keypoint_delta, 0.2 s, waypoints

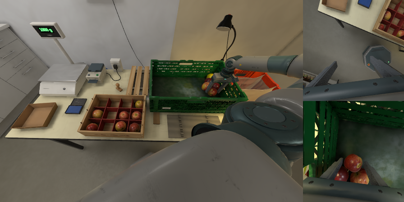R 493 617 534, 0 100 0, -100 0 2, 83. L -541 333 -27, 0 100 0, 88 0 48, 128. Base. Head -29 55. Camera 683, 0 82 58, 100 0 0

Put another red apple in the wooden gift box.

R500500499486501502515501501 L500500500500500500500500500 B500499500 E500497
